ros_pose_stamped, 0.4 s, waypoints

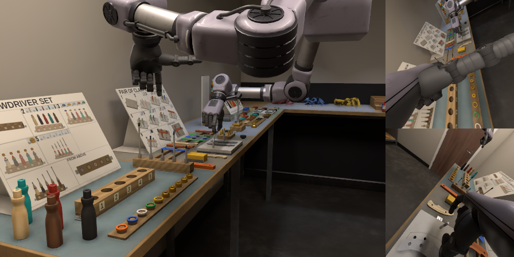R 419 -248 935, 1 1 -100, 7 100 1, 30, tips 15 16 110, 24 78 112, 5 43 74, -11 40 66, -27 37 59. L 390 329 1122, -9 15 -99, -49 85 17, 76, tips 122 -1 32, 30 -143 97, 5 -40 64, -11 -38 59, -27 -36 55. Base. Camera -4 1054 1196, 37 -91 -18, -93 -37 0
right_pose: {position: {x: 0.4193, y: -0.2478, z: 0.9348}, orientation: {x: 0.036, y: 0.999, z: 0.003, w: 0.003}}
right_gripper: {position: 0.0297}
right_thumb: {thumb_x: 0.0154, thumb_y: 0.0160, thumb_z: 0.1097}
right_index: {index_x: 0.0237, index_y: 0.0781, index_z: 0.1122}
right_middle: {middle_x: 0.0050, middle_y: 0.0433, middle_z: 0.0741}
right_ring: {ring_x: -0.0113, ring_y: 0.0402, ring_z: 0.0656}
right_little: {little_x: -0.0270, little_y: 0.0373, little_z: 0.0595}
left_pose: {position: {x: 0.3902, y: 0.3294, z: 1.1224}, orientation: {x: 0.257, y: -0.963, z: -0.082, w: 0.024}}
left_gripper: {position: 0.0757}
left_thumb: {thumb_x: 0.1220, thumb_y: -0.0008, thumb_z: 0.0319}
left_index: {index_x: 0.0303, index_y: -0.1429, index_z: 0.0971}
left_middle: {middle_x: 0.0050, middle_y: -0.0402, middle_z: 0.0637}
left_ring: {ring_x: -0.0112, ring_y: -0.0378, ring_z: 0.0590}
left_little: {little_x: -0.0267, little_y: -0.0356, little_z: 0.0547}
base: {forward: 0.0000, left: 0.0000, turn_left: 0.000}

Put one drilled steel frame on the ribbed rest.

right_pose: {position: {x: 0.4138, y: -0.2903, z: 0.8988}, orientation: {x: 0.040, y: 0.999, z: 0.001, w: -0.001}}
right_gripper: {position: 0.0190}
right_thumb: {thumb_x: 0.0154, thumb_y: 0.0224, thumb_z: 0.1085}
right_index: {index_x: 0.0233, index_y: 0.0704, index_z: 0.1091}
right_middle: {middle_x: 0.0050, middle_y: 0.0433, middle_z: 0.0750}
right_ring: {ring_x: -0.0114, ring_y: 0.0402, ring_z: 0.0657}
right_little: {little_x: -0.0272, little_y: 0.0372, little_z: 0.0595}
left_pose: {position: {x: 0.3908, y: 0.3288, z: 1.1225}, orientation: {x: 0.258, y: -0.962, z: -0.083, w: 0.025}}
left_gripper: {position: 0.0753}
left_thumb: {thumb_x: 0.1223, thumb_y: -0.0011, thumb_z: 0.0322}
left_index: {index_x: 0.0308, index_y: -0.1430, index_z: 0.0970}
left_middle: {middle_x: 0.0050, middle_y: -0.0399, middle_z: 0.0645}
left_ring: {ring_x: -0.0109, ring_y: -0.0371, ring_z: 0.0586}
left_little: {little_x: -0.0269, little_y: -0.0348, little_z: 0.0553}
base: {forward: -0.0001, left: -0.0004, turn_left: 0.000}
